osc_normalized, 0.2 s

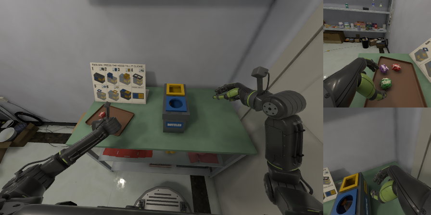R 500 -228 315, 41 65 -65, 85 -53 1, 23, tips 15 28 125, 24 66 125, 6 66 125, -10 40 66, -21 39 59. L 479 375 77, 62 14 -77, 23 -97 1, 69, tips 15 -5 125, 24 -88 125, 6 -89 126, -10 -40 66, -21 -39 59. Base. Head 3 47. Camera 102 4 642, 68 3 -73, 5 -100 0

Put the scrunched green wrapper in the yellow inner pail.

[0.000, 0.000, 0.000, 0.000, 0.000, 0.000, 0.53, 0.000, 0.000, 0.000, 0.000, 0.000, 0.000, 0.000, 0.000, 0.000, 0.000, 0.000, 0.000, 0.000, 0.000, 0.000, 0.021, 0.007, -0.034, 0.000, 0.000, 0.000, -0.39, 0.000, -0.009, 0.000, 0.000, 0.019, 0.000, 0.000, 0.016, 0.000, 0.000, 0.000, 0.000, 0.000, 0.000, 0.000, 0.000, 0.000, 0.000, 0.000, 0.000]
